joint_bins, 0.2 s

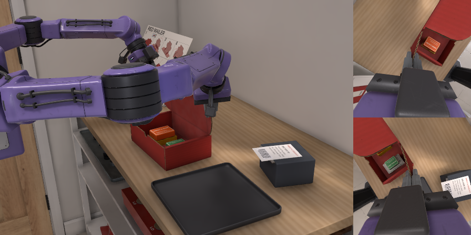R joints 101 50 75 88 -52 -60 -18, 627 -177 177, 31 48 -82, 89 -46 7, 6. L joints 92 45 87 81 -52 -68 -21, 638 156 179, 26 -51 -82, -93 -37 -7, 6. Torso joints 795. Base. Camera 26 -1025 596, 46 80 -39, 86 -51 -3

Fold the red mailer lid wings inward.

138 135 116 154 87 149 182 11 137 140 115 159 90 154 178 12 128 128 128 128
